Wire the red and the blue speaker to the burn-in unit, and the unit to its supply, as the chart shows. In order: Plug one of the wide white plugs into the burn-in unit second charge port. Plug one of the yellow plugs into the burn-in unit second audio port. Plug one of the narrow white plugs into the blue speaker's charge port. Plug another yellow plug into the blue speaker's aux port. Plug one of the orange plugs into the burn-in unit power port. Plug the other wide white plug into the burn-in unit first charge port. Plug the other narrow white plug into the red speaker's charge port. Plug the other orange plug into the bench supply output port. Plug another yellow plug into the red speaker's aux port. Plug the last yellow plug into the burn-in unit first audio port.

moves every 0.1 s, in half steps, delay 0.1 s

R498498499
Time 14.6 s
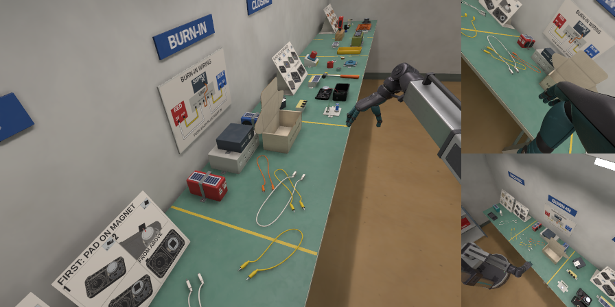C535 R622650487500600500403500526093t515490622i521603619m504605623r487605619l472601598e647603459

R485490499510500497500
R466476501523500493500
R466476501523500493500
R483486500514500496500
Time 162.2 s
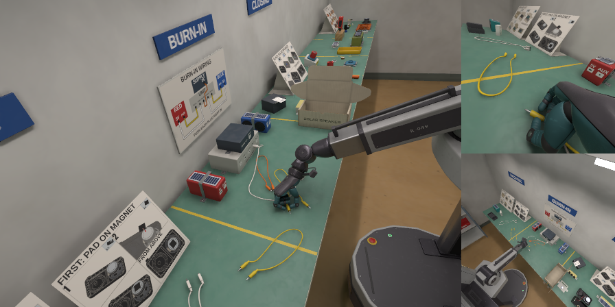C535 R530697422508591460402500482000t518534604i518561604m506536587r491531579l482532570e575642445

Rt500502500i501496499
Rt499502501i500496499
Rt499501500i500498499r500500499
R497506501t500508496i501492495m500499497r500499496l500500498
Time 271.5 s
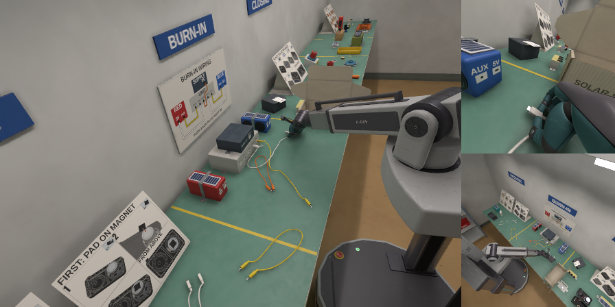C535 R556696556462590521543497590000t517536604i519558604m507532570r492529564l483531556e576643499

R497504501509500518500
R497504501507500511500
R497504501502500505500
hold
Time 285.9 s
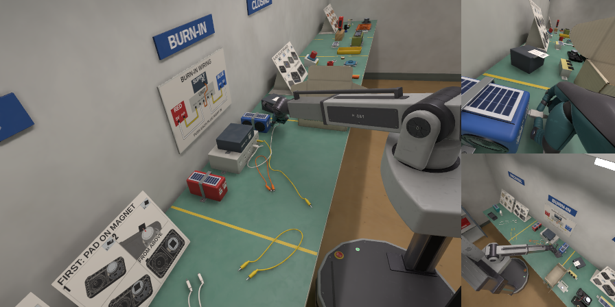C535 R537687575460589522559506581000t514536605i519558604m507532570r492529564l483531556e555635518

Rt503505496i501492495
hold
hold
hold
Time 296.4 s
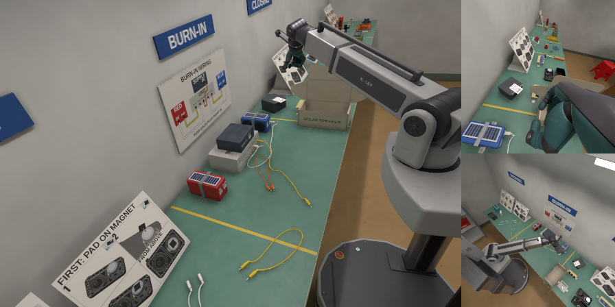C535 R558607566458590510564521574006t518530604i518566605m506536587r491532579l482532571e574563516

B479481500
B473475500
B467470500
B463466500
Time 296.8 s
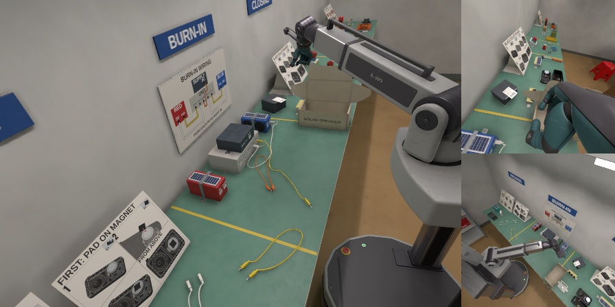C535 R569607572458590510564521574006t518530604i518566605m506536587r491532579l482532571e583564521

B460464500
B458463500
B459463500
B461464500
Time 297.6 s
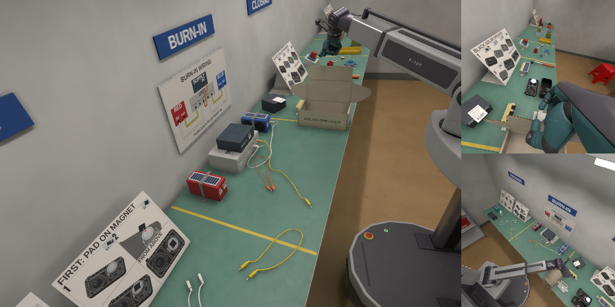C535 R610607594458590510563521574006t518530604i518566605m506536587r491532579l482532571e625564543

B488488500
B495495500
hold
hold
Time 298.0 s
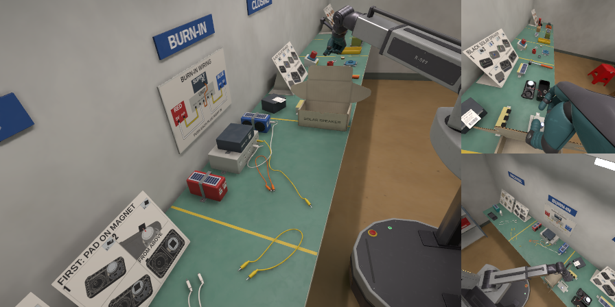C535 R614608596458590510564521574006t518530604i518566605m506536587r491532579l482532571e628564545

hold
hold
hold
hold
R489496482500494500500
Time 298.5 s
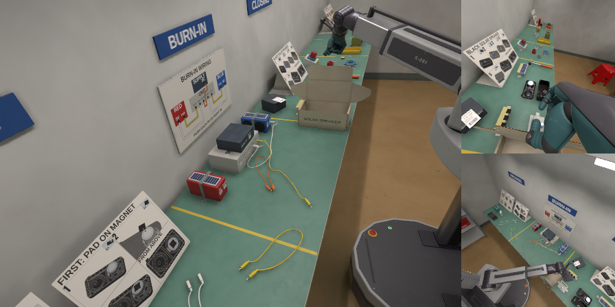C535 R614607595458590510564521574006t518530604i518566605m506536587r491532579l482532571e629563545

R482494460502488501500
R476500441502484501500
R470510426502478501500
R460520412501470503500
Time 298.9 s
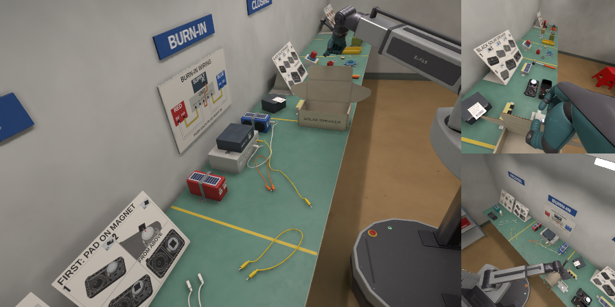C535 R610607586457590507556520580006t518530604i518566605m506536587r491532579l482532571e629564534

R457526405501464503500
R450530405503458503500
R443534408503454503500
R434538416502450505500
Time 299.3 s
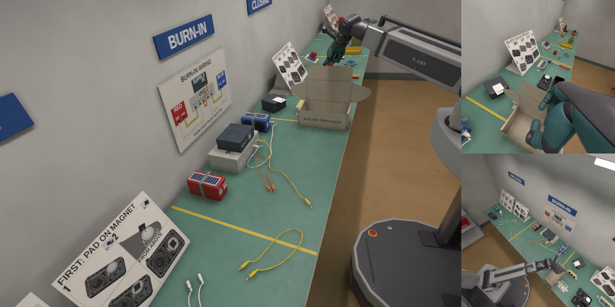C535 R600613565455589497531519593006t518530604i518566605m506536587r491532579l482532571e629571517

R427540424502446505500
R421542428502444505500
R418544432504444506500
R420546430504442506500
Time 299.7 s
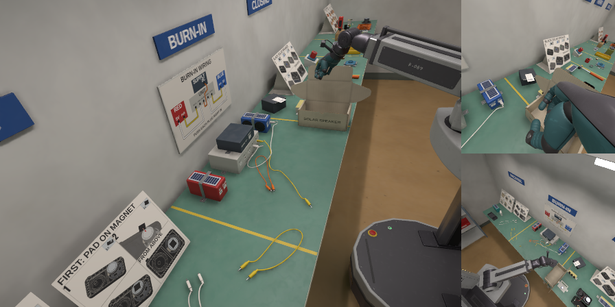C535 R587621550456588484497517599006t518530604i518566605m506536587r491532579l482532571e626577510

R423546427503442503500
R429544423502444505500
R433544418504446506500
R439544412504446506500
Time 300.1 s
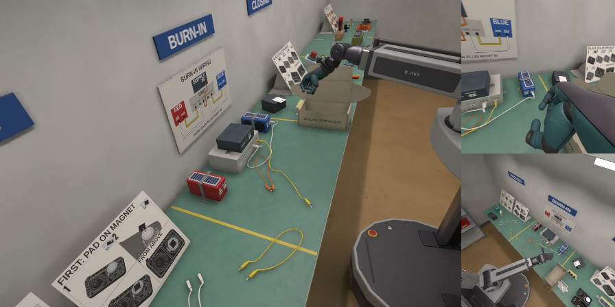C535 R569632531465588468452512587006t518530604i518566605m506536587r491532579l482532571e618588504

R445546409502448505500
R451546407502450505500
R454544406503450503500
R459544404503452503500
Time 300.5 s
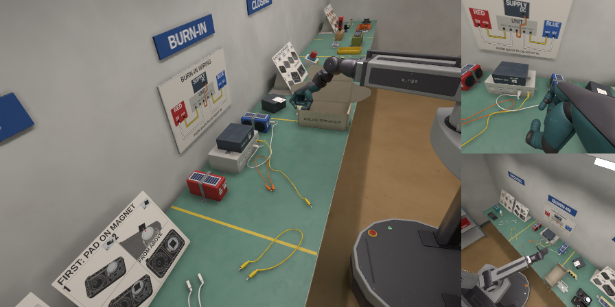C535 R560640513474588460426508567006t518530604i518566605m506536587r491532579l482532571e613595499

R464546401501454503500
R469548399501454503500
R472548397502456505500
R476548399502458505500
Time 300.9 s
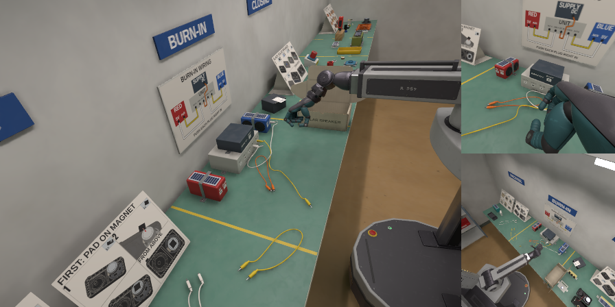C535 R553650492488589456407506537006t518530604i518566605m506536587r491532579l482532571e605603491

R482548399501460503500
R486550398501460503500
R489552397501460503500
R493556398501462503500
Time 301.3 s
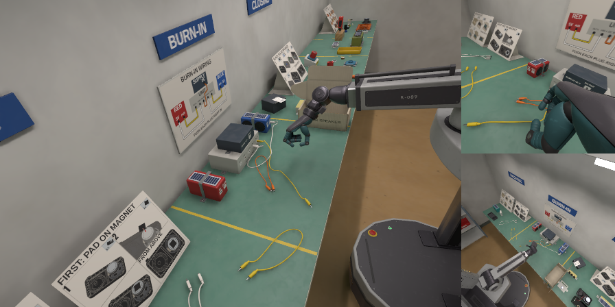C535 R549662466500590456400502504006t518530604i518566605m506536587r491532579l482532571e597614477

R494558401501464503500
R496560406501466503500
R496564414501470503500
R497560427501474503500
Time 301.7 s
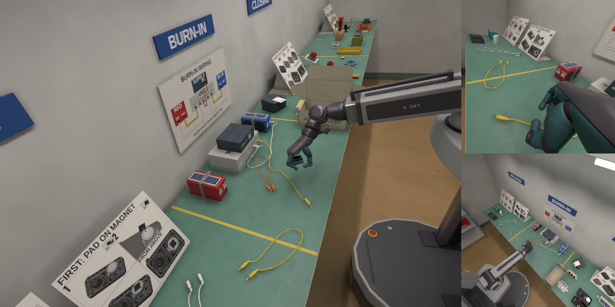C535 R549673448509591459402501481006t518530604i518566605m506536587r491532579l482532571e593622467

R498554444502480501500
R500546464500486500500
R498536480
R498520493500498500500
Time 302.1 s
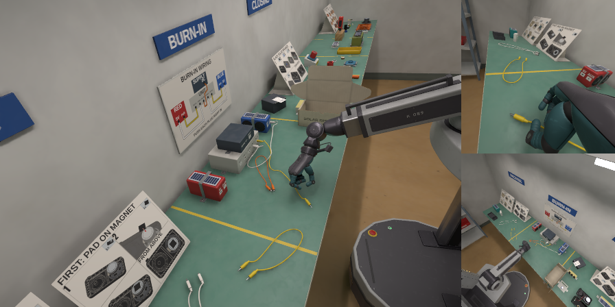C535 R549685434514591462406500465006t518530604i518566605m506536587r491532579l482532571e589633459

hold
hold
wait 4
R499502504
hold
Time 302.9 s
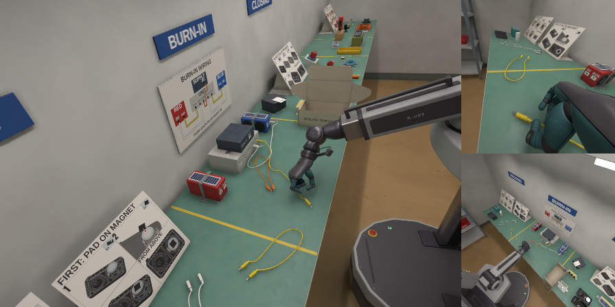C535 R549687434514591462406500465006t518530604i518566605m506536587r491532579l482532571e588633459

R499500502
hold
R501502498
R505512487
R509522474
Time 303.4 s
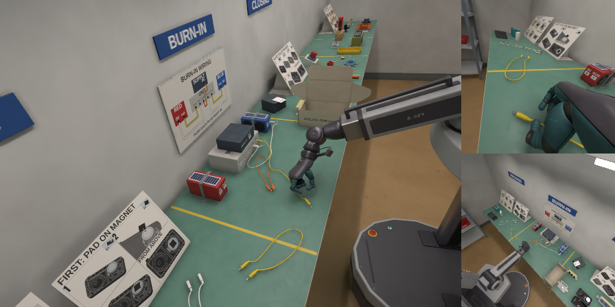C535 R549688433514591462406500465006t518530604i518566605m506536587r491532579l482532571e589634458

R510528472
R508530477
R505530485498498499500
R503524492
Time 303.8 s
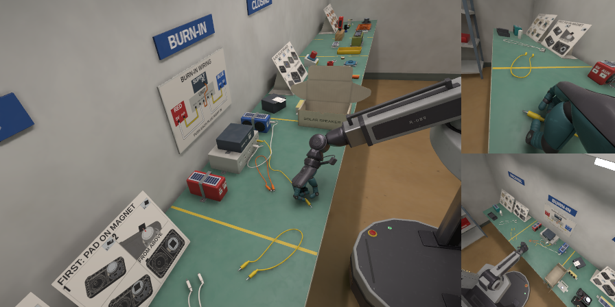C535 R551694428514591462406500465006t518530604i518566605m506536587r491532579l482532571e590638454

R501514498
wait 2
R499500502
R499502502
R499504502
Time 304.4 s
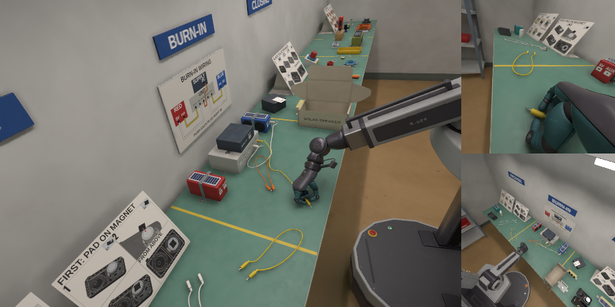C535 R551696427515591462407500464006t518530604i518566605m506536587r491532579l482532571e590641454

R499506502
R499506502t500502500i500498500
Rt500505500i501496500
hold
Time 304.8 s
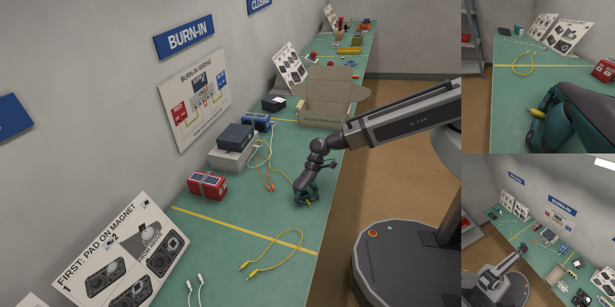C535 R551696427514591462407500464004t518531604i518564605m506536587r491532579l482532571e590641454

Ri500496500
Ri500496499
Rt499502500i500496499
Rt499502500i501496499
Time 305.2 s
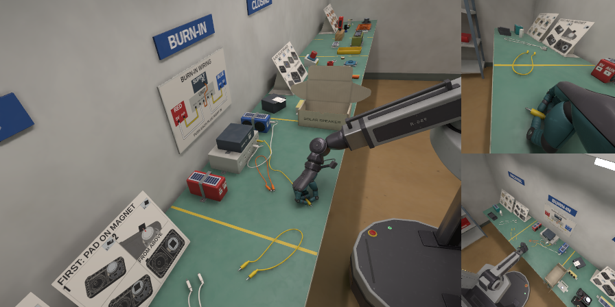C535 R552697427515591462407500464000t519534603i519559604m506536587r491532579l482532571e590641454

R497506501t499503500i501496499
Rt499504500i501496499
Rt499501500i500499500
Rt499504498i500497498m500499497r500499496l501500498
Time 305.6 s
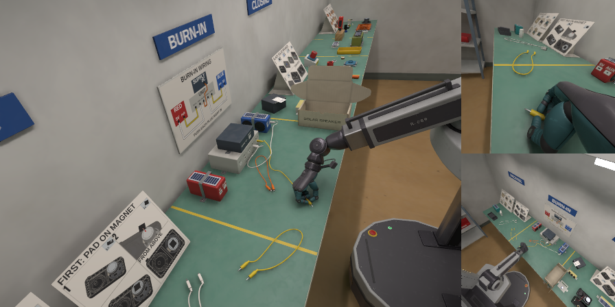C535 R552697427515591462407500464000t519535603i520557604m506536587r491532579l482532571e590641454

Rt500507497i501494496m500498496l501499496
R498504499i501493496m500498496r500499496l502499496
Rt499507497i501492496m500498496r500499496l502499496
Rm500498496r500499496l502500496
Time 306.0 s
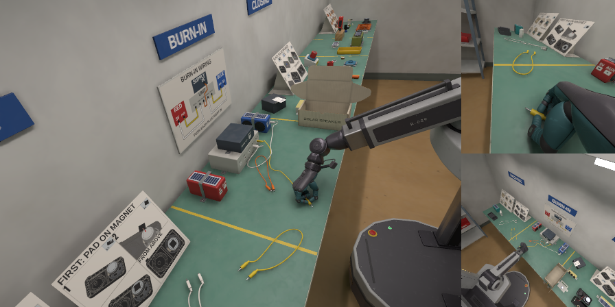C535 R552697427515591462407500464000t519537603i519557603m506534582r492530575l483531566e590641454

Rm500499496r500499496l501499496
Rm500499496r500499496l501499496
R497502501t500509495i502491494m500499496r500499496l500499496
R497496501t500512493i503488492m500499496r500499496
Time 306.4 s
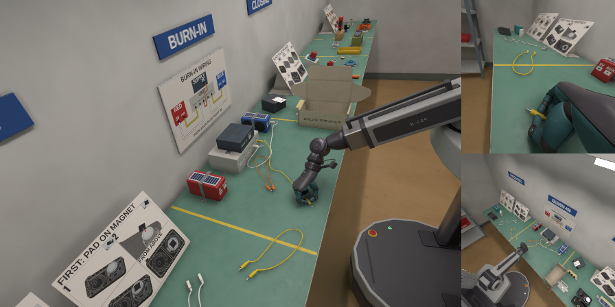C535 R552697427515591462407500464000t519537604i519556603m506533577r492529570l484530560e590641454

R498486499m501499496r500499496
R498468499i502489493m501499496r500500496l500501498
R499454502t500508495i501493496m500500496r500500496
R499440502t501506496i501495498r500500496
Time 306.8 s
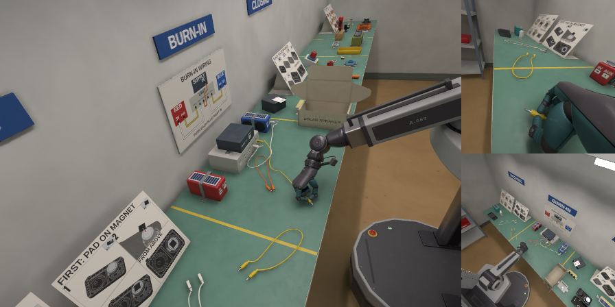C535 R551692427515591462407500464000t518537604i520555603m507532573r492528567l483530558e590638453

R499434502m500501498
R499442502t501508495i501493496m500501498
R499456502t501509494i502492495
R497478501t501511493i502491494
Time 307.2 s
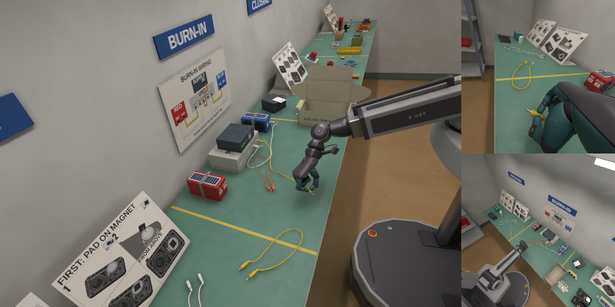C535 R551678427515591462407500464000t518537604i520556603m507533570r492528565l483531557e592626453

R497494501t501507496i501495497r500500498l501500500
hold
Rt501507495
hold
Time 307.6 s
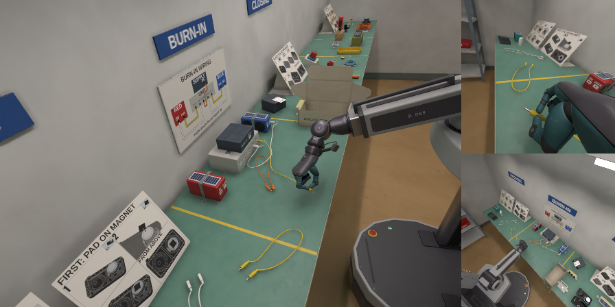C535 R551677427515591462407500464000t518537604i520556603m507533570r492528564l483531556e591625453

hold
R492500518500506500500
R482500540501512503500
R477500562501518503500
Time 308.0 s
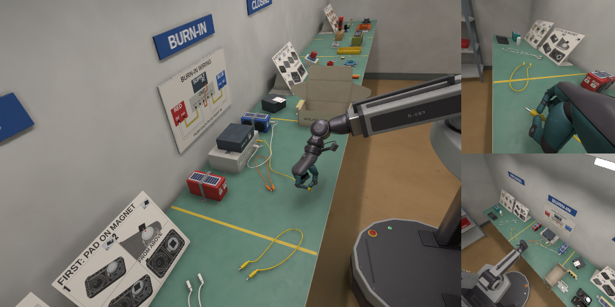C535 R549677431512591461405500468000t518537604i520556603m507533570r492528564l483531556e591625456

R476500576502524505500
R480498595504532506500
R484498609506540506500t502508494i500493496
R484498615506548508500t502510493i500492495
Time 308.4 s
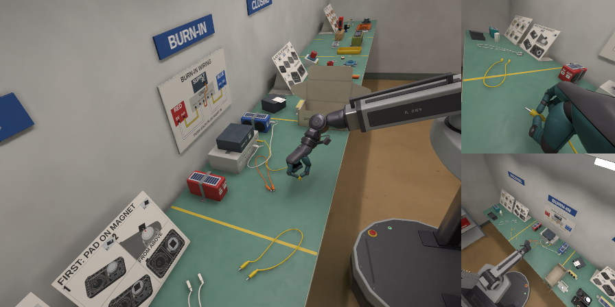C535 R545677450500593462400496491000t518537604i520556603m507533570r492528564l483531556e594625466

R484498615506550508500t502511492i501491494
R486498614508554509500t502512492i502490494
R489500612508556509500t502514490i503489493
R494500610508558509500i502488493
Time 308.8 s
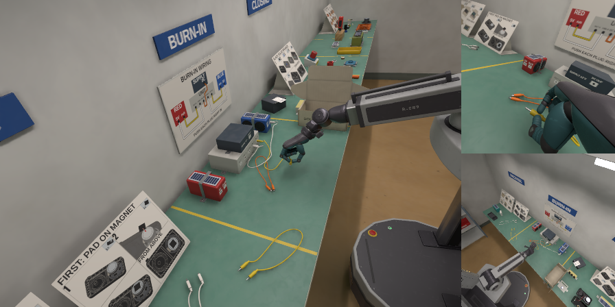C535 R542676472483593468403491524000t519537604i520556603m507533570r492528564l483531556e598625473

R497498607509562510500
R500498604509564510500
R503500596509562510500
R509500584509556510500
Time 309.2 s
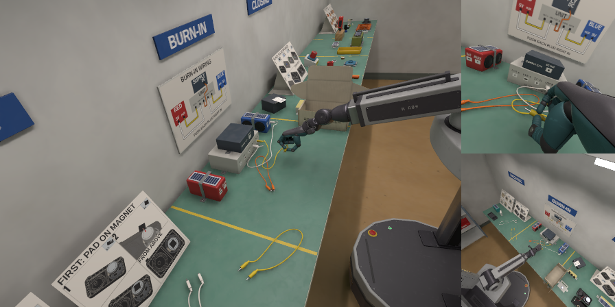C535 R541676495466593484424483563000t519537604i520556604m507533570r492528564l483531556e601627476

R515498573508552509500
R519500568508550509500
R521500568508552509500
R523500574508556509500
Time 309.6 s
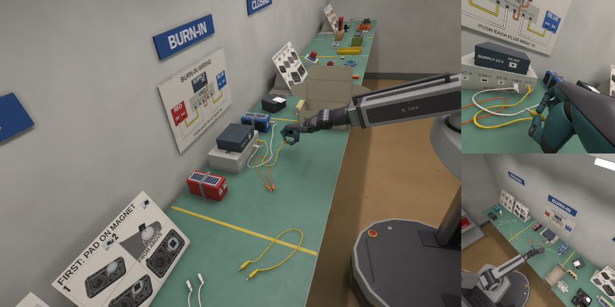C535 R545677513457590505459475588000t519537604i520556604m507533570r492528564l483531556e601630477

R520500583508558509500
R515502592509560510500
R505504601509562510500
R495504606509560510500
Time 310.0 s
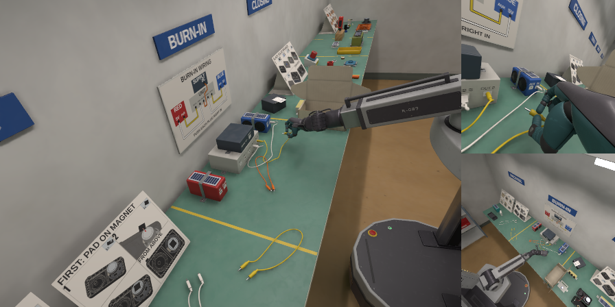C535 R549677534458586529501469595000t519537604i520556604m507533570r492528564l483531556e593634482

R488508610508556507500
R483510604506548506500
R478512590504538506500
R478514571505528504500
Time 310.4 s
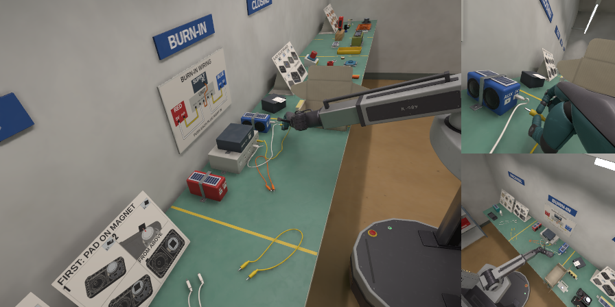C535 R547678554466583544532467589000t519537604i520556604m507533570r492528564l483531556e580638492

R479516550504516501500
R481514531502508501500
R489508513t502510493i501493495
R497502503t501507495i500495497
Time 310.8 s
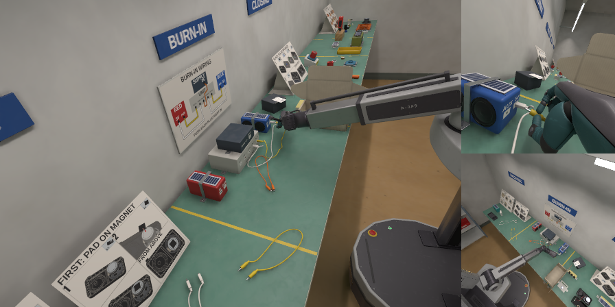C535 R543681564469582549542466584000t519537604i520556604m507533570r492528564l483531556e569643502

hold
hold
Rt501507495
hold
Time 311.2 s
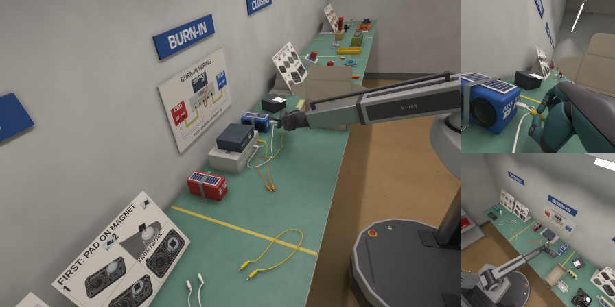C535 R543681564469582549542465584000t519537604i519556604m507533570r492528564l483531556e569643502

R496502501501500498500
R489508502499500496500
R482512504498498493500
R477514505496498492500
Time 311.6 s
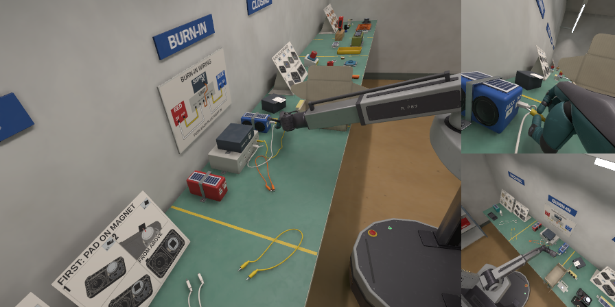C535 R542682564471582549541465584000t519537604i519556604m507533570r492528564l483531556e568643502

R479514506496500494500
R484514505
R488512504501500498500
R492512504
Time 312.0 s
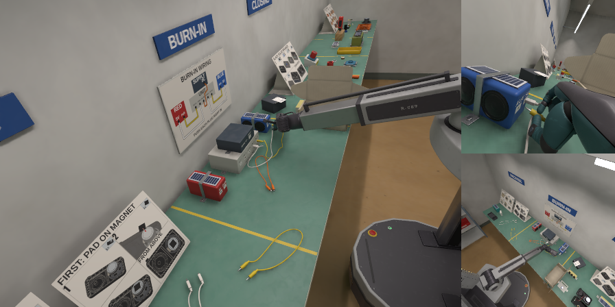C535 R538686565474584547539465585000t519537604i519556604m507533570r492528564l483531556e562646504

R492510504
hold
hold
R500500500
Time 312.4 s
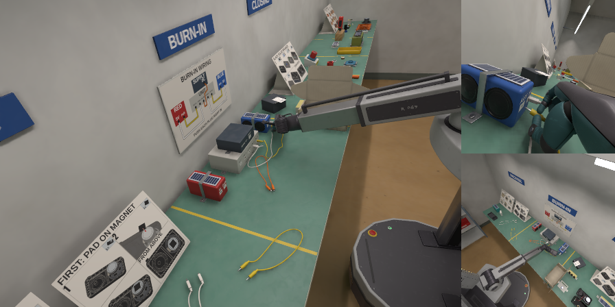C535 R537687565474584547539464585000t519537604i519556604m507533570r492528564l483531556e562647505

hold
R499500502498500499500
R497500503497500497500
R494498504496500492500
R492498504495500490500
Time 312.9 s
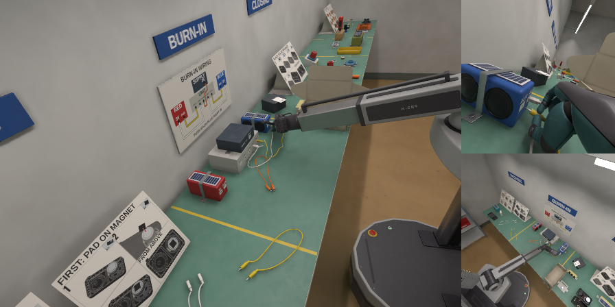C535 R536687566476586546538465585000t519537604i519556604m507533570r492528564l483531556e560646506

R493498502493500489500
R493496502493500489500
R494496504495500490500
R495496502496500492500
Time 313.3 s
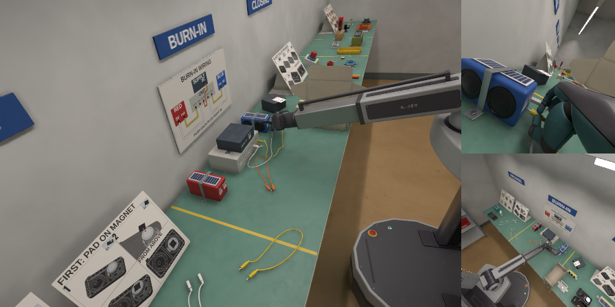C535 R535686566483589542536466587000t519537604i519556604m507533570r492528564l483531556e557644507

R497498501496500492500
hold
hold
R497500503
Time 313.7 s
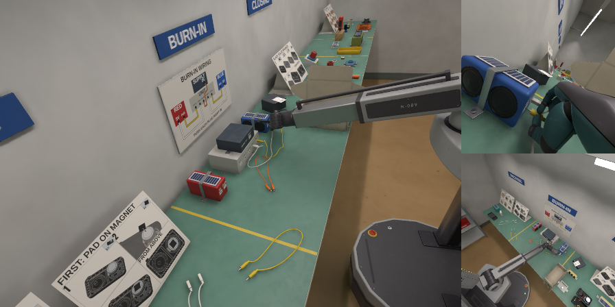C535 R535686566486590540535466587000t519537604i519556604m507533570r492528564l483531556e556643508

R494500504
R492500504
R492500504499502502500
Rt501509494i501494496
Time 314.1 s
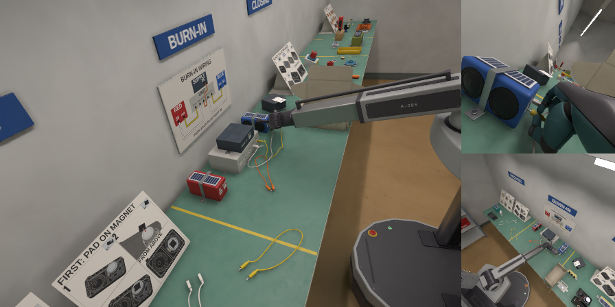C535 R534686567486590540535466587000t519538604i519556604m507533570r492528564l483531556e555643509

Rt501510493i502492495
R496502501t501511492i502491494
Rt501512492i502490494
Rt501514490i501488492
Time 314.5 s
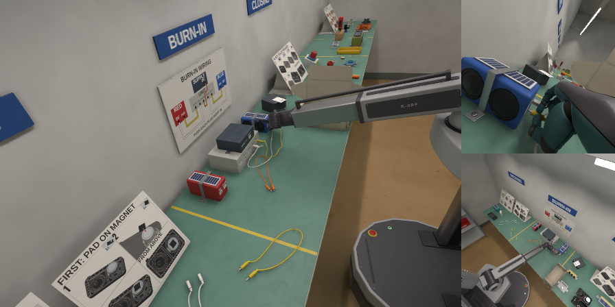C535 R534686567486590540536467587000t519538604i520556604m507533570r492528564l483531556e554643509

R497502501500502500500t502517488i503486490l500500501
R498502499499510504500t503519486i504484488
R498502499497520509500t502520485i503483487
R500500500496524511500t503521484
